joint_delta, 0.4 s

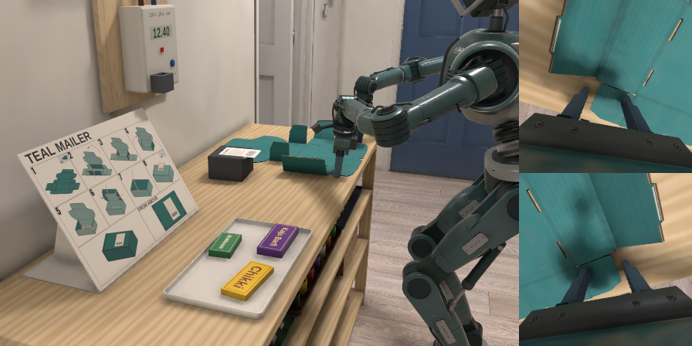R joints 67 46 -83 110 68 -82 74, 432 -167 15, 10 5 -99, -17 -98 -6, 59. L joints 64 45 -79 110 67 -84 73, 434 165 16, 10 -5 -99, 17 -98 7, 60. Torso joints 338. Base. Camera 150 1693 556, 32 -89 -34, -94 -34 0

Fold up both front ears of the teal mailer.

R500491500497499497505501 L501490500496499497504500 B500500500
